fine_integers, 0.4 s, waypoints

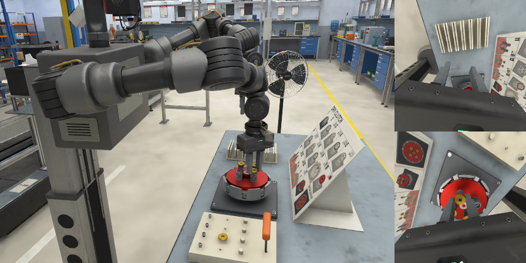R 537 -27 128, 0 0 -100, -83 -56 0, 25. L 520 277 222, 0 0 -100, 90 -43 0, 46. Base. Camera 493 -869 575, -15 92 -36, 99 15 -2
53684,-2712,12753,-27777,14648,-6,2474,52012,27696,22243,-26562,-16762,0,4557,0,0,0

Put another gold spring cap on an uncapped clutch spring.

53658,-2702,12465,-27768,14633,-14,27,52010,27698,22244,-26562,-16762,0,4556,-3,0,2
